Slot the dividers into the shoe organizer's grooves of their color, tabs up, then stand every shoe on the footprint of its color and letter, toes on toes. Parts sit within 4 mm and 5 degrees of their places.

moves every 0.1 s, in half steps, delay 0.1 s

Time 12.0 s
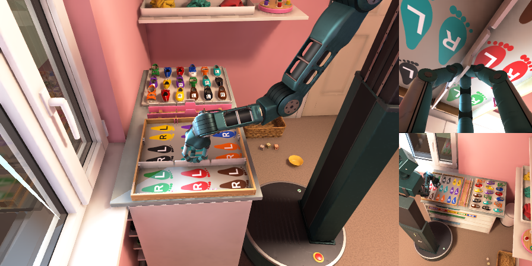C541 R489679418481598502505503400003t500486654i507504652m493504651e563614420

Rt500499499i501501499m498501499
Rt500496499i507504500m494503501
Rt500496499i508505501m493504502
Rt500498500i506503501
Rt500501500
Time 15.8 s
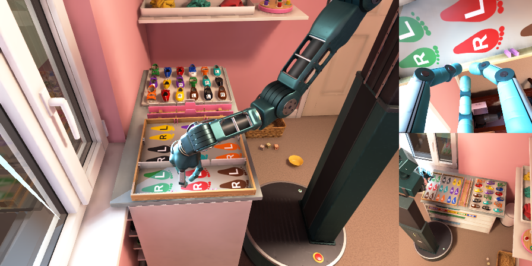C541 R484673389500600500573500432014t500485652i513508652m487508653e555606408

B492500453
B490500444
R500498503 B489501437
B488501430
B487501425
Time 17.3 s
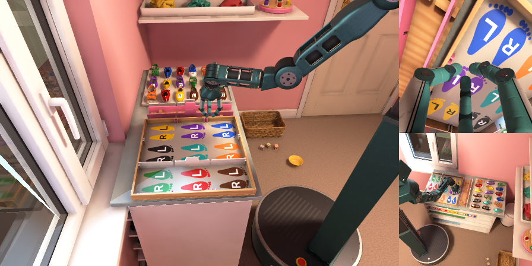C541 R509672486500600500506500400014t500485652i513508652m487508653e573606450

B492501455
B494501464
R499500498 B496501475
B498500486
R497500497
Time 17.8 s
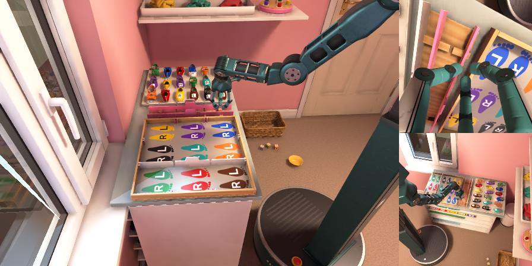C541 R521672500500600500492500400014t500485652i513508652m487508653e580606456

hold
hold
hold
hold
B502500501
B511500504
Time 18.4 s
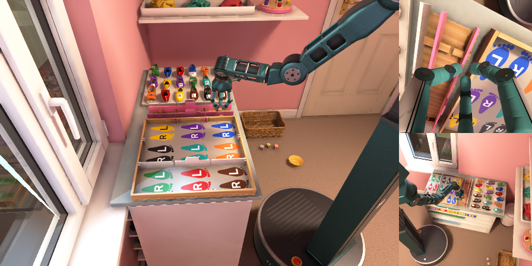C541 R521672499500600500492500400014t500485652i513508652m487508653e580606456

B526500510
B541501516
B552501520
B559501522
B561501523
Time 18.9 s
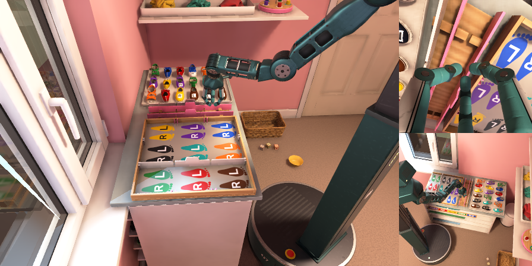C541 R509672506499600501497501400014t500485652i513508652m487508653e570606466

R500498497 B559501524
B551501521
B540501516
R502498499 B526500510
hold
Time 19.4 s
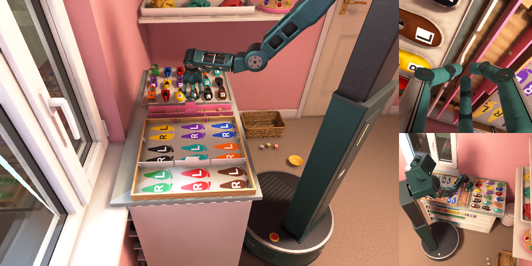C541 R486673519500600500504500400014t500485652i513508652m487508653e550606483

hold
hold
hold
hold
hold
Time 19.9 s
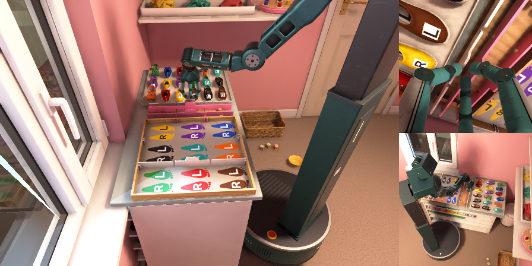C541 R485672520500600501505501400014t500485652i513508652m487508653e548606485

hold
hold
R502500499
R500508497
R499518498
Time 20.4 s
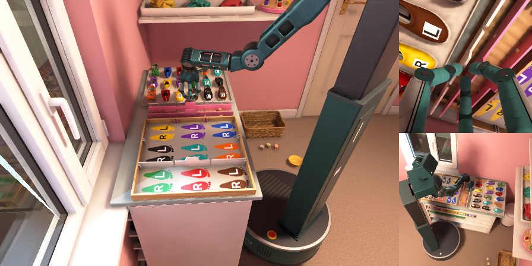C541 R484672520500600500505500400014t500485652i513508652m487508653e548606485

R497522500500498500500
R497520500
R500516500
R502512499t500502500i498499500m503498500
R500508500t500504500i496497500m505497500
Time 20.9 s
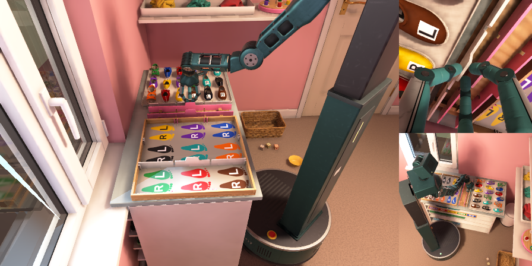C541 R484677520500600500506500400014t500485652i513508652m487508653e547605485

Rt500504500
Rt500499500i495497500m501500500
Rt500499500i495497500
R500502500i494497499
Rt500506497i493496495m507496496
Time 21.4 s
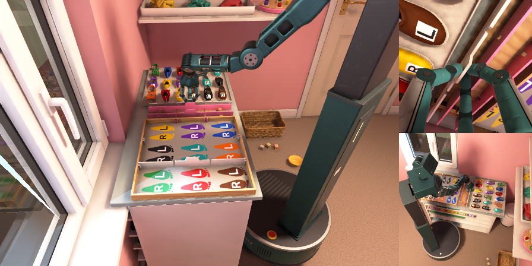C541 R484678520500600500506500400008t500485653i509505653m490506653e547605485

R500496500t500517491i480489485m521488486
R500488500t500527483i470483472m531482473
R500474500t500529481i468481469m532482470
R500462500m531482471
R502450499
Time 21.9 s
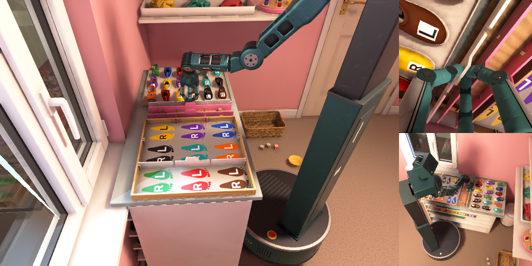C541 R484676520500600500506500400000t500488652i505503651m494503650e548605485

R502446499
R500454500
R500468500
R500484500
hold
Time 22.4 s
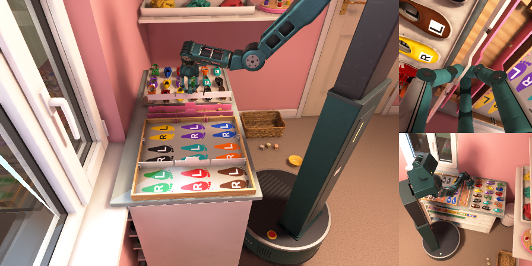C541 R484664520500600501506501400000t500488652i505503651m495503650e549607485

hold
R501494489
R504488473
R506484445
R505486420503500500500
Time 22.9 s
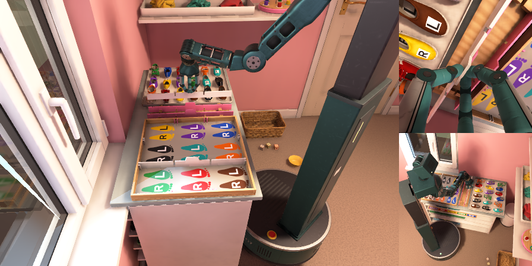C541 R484662516500600500506500400000t500488652i505503651m495503650e549607484

R504492391
R506494374
R506498366
R505500364502500499500
R505506364
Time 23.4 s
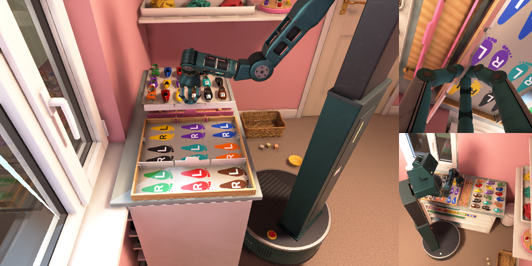C541 R486660486499600502506502400000t500488652i505503651m495503650e553610471

R506508369
R506510384
R505512404500500500500
R502512435
R500512463
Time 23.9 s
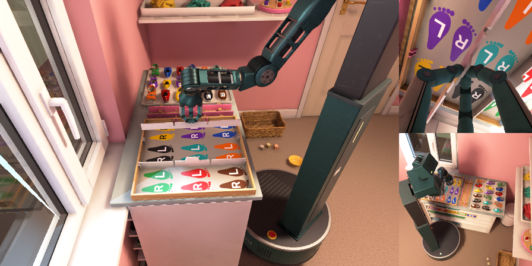C541 R487663456499600504506504400000t500488652i505503651m495503650e552608458

R500508484
hold
hold
hold
hold
R501508502499502498500
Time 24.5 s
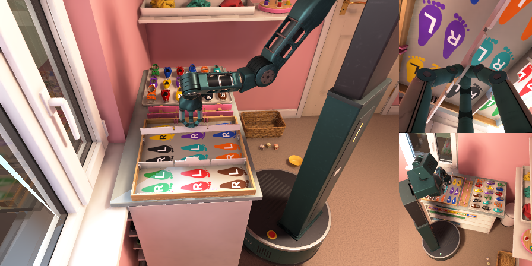C541 R487664453499600504506504400000t500488652i505503651m495503650e551607455

R503518503498502494500
R501524502
R500524500
R500522500
R500518500
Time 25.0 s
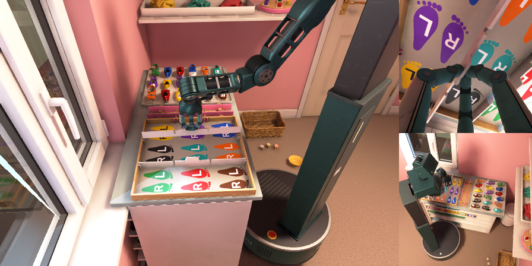C541 R488670453502600502505502400000t500488652i505503651m495503650e550606456

R498514501
R497510500
R497510500
R497508500
R500510500
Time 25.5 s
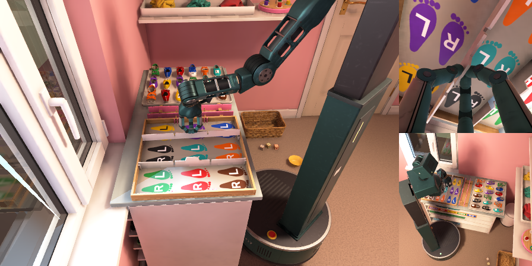C541 R487673453502600503505502400000t500488652i505503651m495503650e549606455

R500510500
R500514500501500502500
R500514500500500503500
R500514500500500506500
R500514500
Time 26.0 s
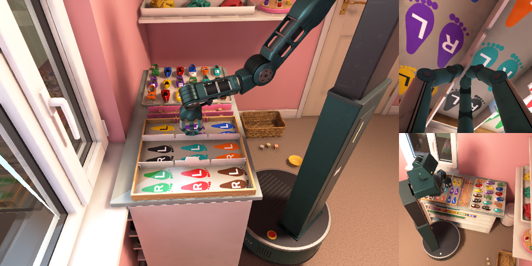C541 R488676453501600503505503400000t500488652i505503651m495503650e549606455

R500512500500500503500
R500510500
R500508500
hold
R500502500
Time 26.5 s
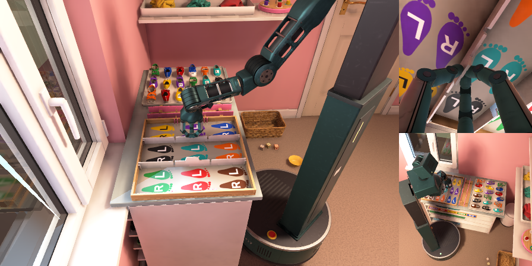C541 R488679453499600503505503400000t500488652i505503651m495503650e550606455

hold
hold
R500500500t500522487i475485479m524486480
R498500501t500508496i491495494m509495494
Rt500499500i501500500m499500500
R498498501t500499500
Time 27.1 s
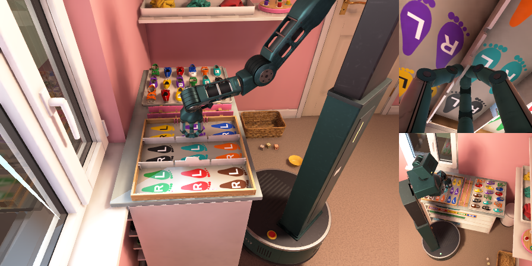C541 R488679453499600503505503400001t500487652i505503651m494503650e550606455

Rt500499500i501501500m499501500
Rt500499499i501501499m499501499
R500500500t500498499i502501499m498501499
Rt500498499
hold
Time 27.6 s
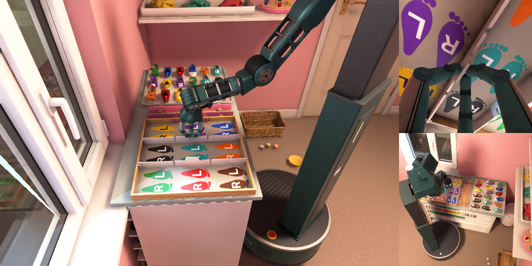C541 R487679454499600502505503400007t500484652i508505651m492505650e549606455

Ri505503501m496502501
Rt500501501m495503502
R500494500i505503501
R500486500
R500476500i502501501m498501501
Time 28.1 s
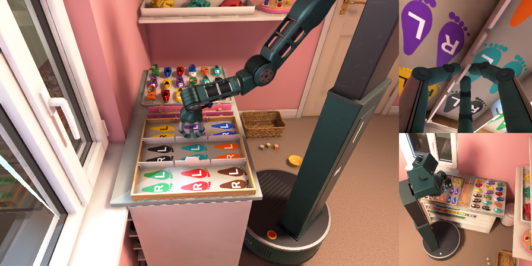C541 R487678454499600502505503400015t500483652i513508652m487508651e550606455

R501472502t500501500i499499501m500500501
R499476508t500504498i495497498m505497498
R500482521t500501500i499499500m501499500
R498484544t500505498i494497497m506497497
R497486568t500499501i501501501m498501501
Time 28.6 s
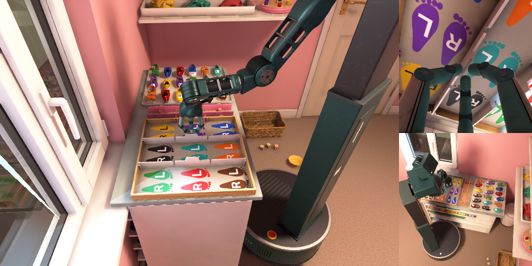C541 R487672455499600502505502400011t500486651i512507651m488507651e551608457

R496488590497500500500
R497492608
R495498615
R497502613500500500500
R496506598
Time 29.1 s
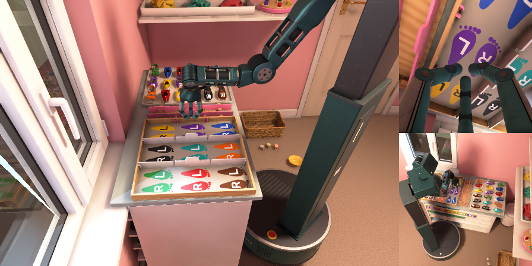C541 R486670479499600501505501400013t500485652i513507652m487508652e553610467

R498510581500500500500
R497512555
R499514533500500500500
hold
R500502503
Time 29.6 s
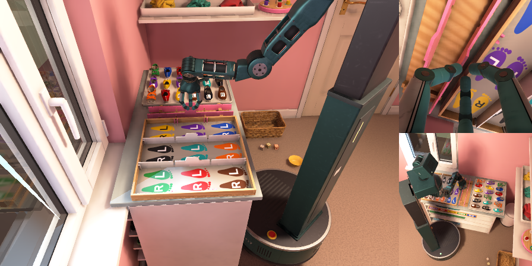C541 R485673497500600500505500400013t500485652i513507652m487508652e552610475

hold
hold
R497510500
R497518500500498500500
R497522500
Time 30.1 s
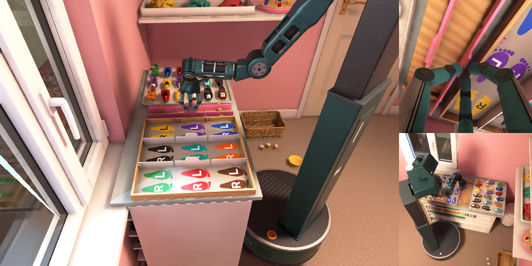C541 R485674498500600500505500400013t500485652i513507652m487508652e552610475

R497520500
R497516500
R500512500t500502500i498499500m502499500
R500508500t500504500i496498500m504498500
Rt500505500
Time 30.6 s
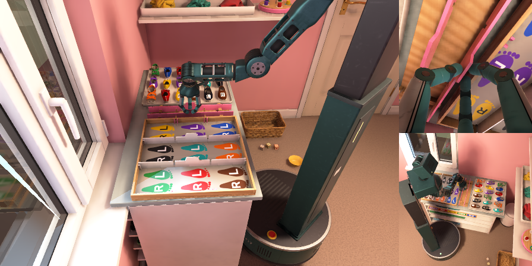C541 R485678498500600500506500400011t500486652i512507652m487507652e551609475

Rt500499500i496498500m504498500
Rt500499500i495497500m499500500
hold
Ri495497500
R501496502t500512494i486492490m515491492
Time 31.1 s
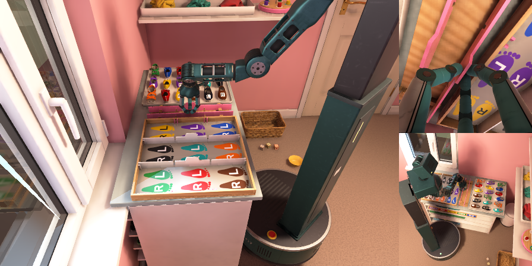C541 R485679498500600500506500400008t500485653i508505654m489506652e551609475

R501490502t500523487i474485478m528484480
R500476500t500530480i467481466m534481470
R500462500
R502450499t500529480i468481468
R502446499
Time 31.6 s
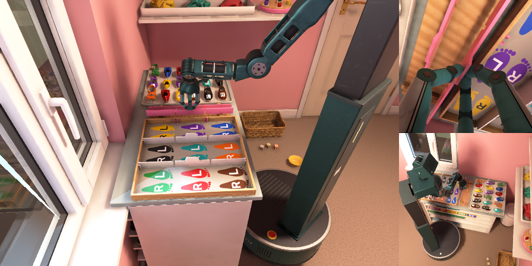C541 R485673498499600500506500400000t500488652i505503651m495503650e551609475

R500454500
R500468500
R500484500
hold
hold
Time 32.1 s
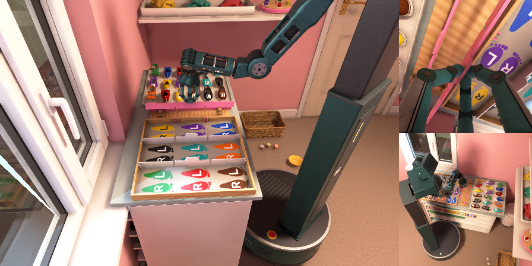C541 R485664498499600500506500400000t500488652i505503651m495503650e552610475

R497494490500492500500
R492488475500482500500
R488486449500464500500
R485488426502446499500
R479490402503428500500
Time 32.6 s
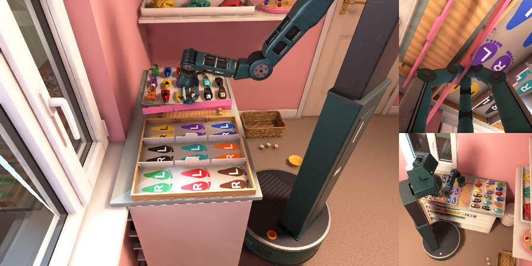C541 R483662490500600500524500403000t500488652i505503651m495503650e553610473

R475492385501416502500
R474496377500410503500
R473500376500408503500
R473504379500410503500
R471506380498412501500
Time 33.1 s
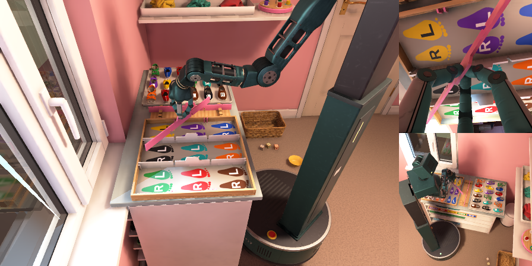C541 R477661460498600501585502447000t500488652i505503651m495503650e557612464

R475508393498422501500
R480510412498434501500
R487512438498454501500
R493512464498472501500
R497508484498488501500
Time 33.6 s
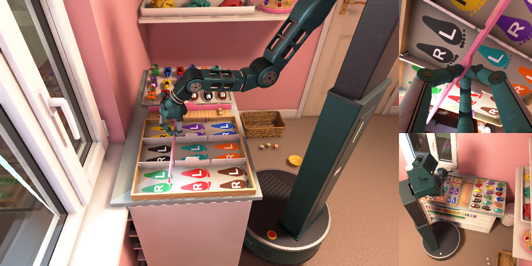C541 R472664437497600500600503502000t500488652i505503651m495503650e554610458

R499502496498496501500
hold
hold
hold
hold
R501510502504500499500
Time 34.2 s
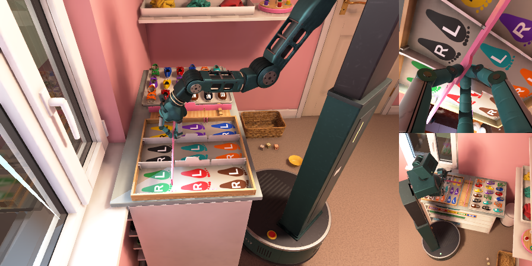C541 R471664436497600500600503505000t500488652i505503651m495503650e554609458

R501520502507500496500
R503524500
R500524500
R500522500
R500518500
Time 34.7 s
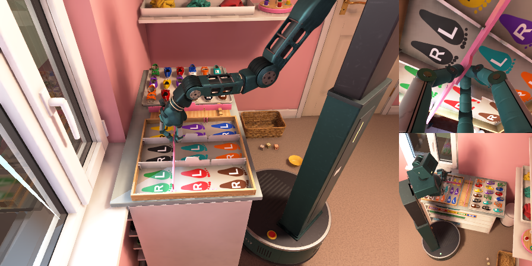C541 R471670436498600503600501505000t500488652i505503651m495503650e553609457

R502514499
R500512497
R500508497
R500508497
R502510499
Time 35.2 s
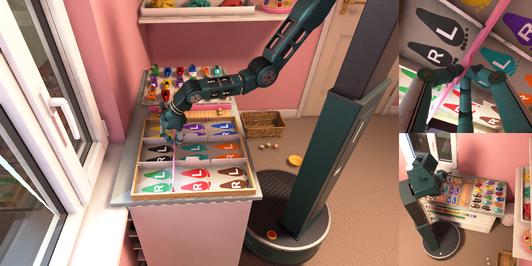C541 R471673436498600503600502505000t500488652i505503651m495503650e552608457

R500512500
R498512501
R500512503498500501500
R500512503496500501500
R501514504
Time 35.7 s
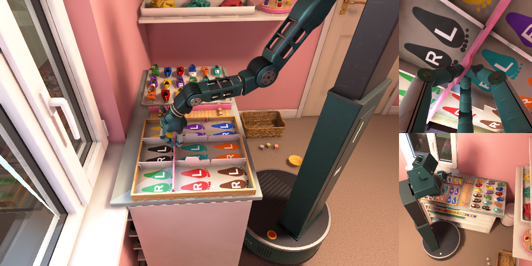C541 R472676436498600502600502505000t500488652i505503651m495503650e552608456

R500512503497500500500
R498510501
R500508500
hold
R500502500
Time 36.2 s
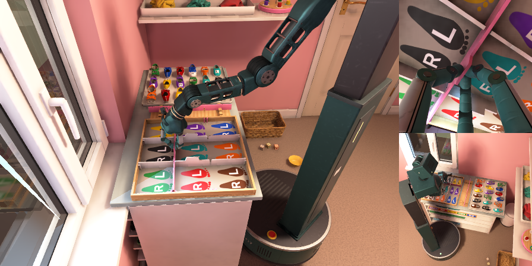C541 R472679436498600500600502505000t500488652i505503651m495503650e552608457

hold
hold
R498498501t500522486i474485478m524486480
R496498501t500508496i490494494m509495494
Rt500499500i501500500m499500500
Rt500499500
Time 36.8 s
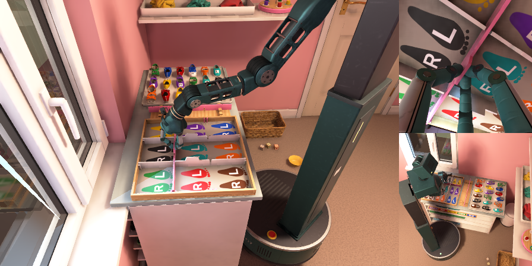C541 R471679436498600500600502505001t500487652i506503652m494503650e551608457

Rt500499500i501501500m499501500
Rt500499499i501501499m499501499
Rt500497499i503502499m497502499
R500498500
R500498500t500499500m497502500
Rt500502500i502501500m499501501
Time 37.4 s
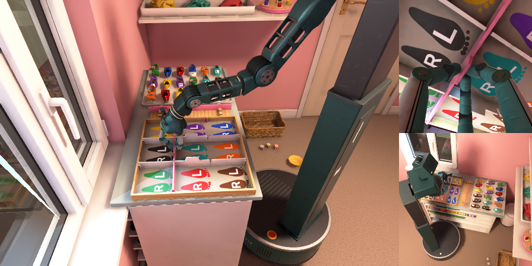C541 R471679437498600500600502505009t500483652i509505651m490506650e551608457

R500500500i501500500
R498492501
R497484500t500500501i503502501m498501501
R498476501t500499501i504502501
R500472503500502500500t500500501i502501501m498501502
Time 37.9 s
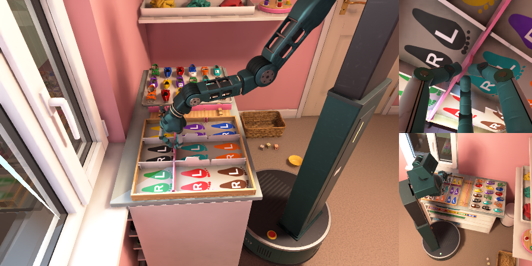C541 R471676437498600500600502505013t500484652i513507652m488507651e552608457

R502476512500506500500t500503499i496498499m502499500
R504482523499514498500t500506497i491495496m507496497
R510488549499530498500t500500501i501500500m499500500
R514488575500544500500t500498501
R519490602502560499500
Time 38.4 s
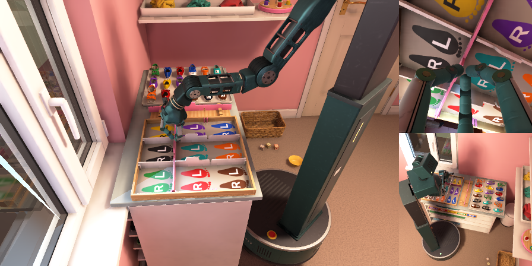C541 R472671444498600500599502490008t500486652i510506651m490506651e553609459

R522492618500570497500m498501501
R523494625499574498500
R522498628500576500500
R522498628502576499500
R522500628500576497500
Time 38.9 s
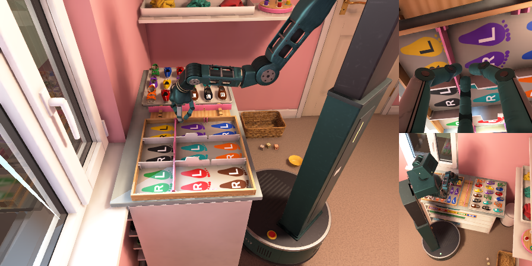C541 R477670475499600500574501433014t500485652i513508652m487508652e557612468

R522502628500576497500
R523506625502574499500
R521508611502566499500
R517510591500554500500
R511512562500536500500
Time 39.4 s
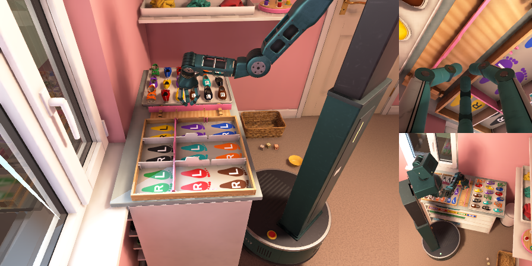C541 R483671506500600499519499402014t500485652i513508652m487508652e552610478

R507512536502522499500
R502506514502510499500
hold
R500500500
hold
hold
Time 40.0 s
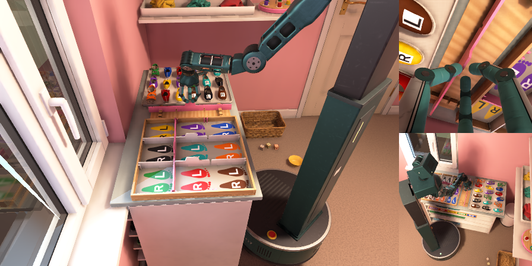C541 R484673513500600500505500400014t500485652i513508652m487508652e549607482

R500508500
R497518500501498502500
R497520500
R500520500
R500516500
R500512500t500502500i498499500m502499500
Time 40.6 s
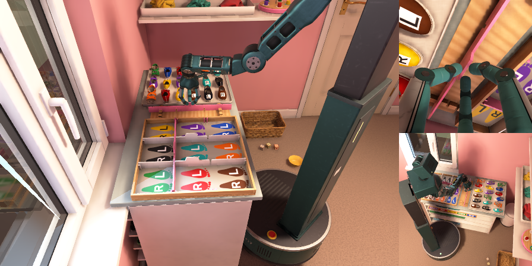C541 R484677513500600500506500400014t500485652i513508652m487508652e549607482

R500506500t500505500i496498500m504498500
R500504500
Rt500499500i496498500m504498500
Rt500499500i495497500m499500500
hold
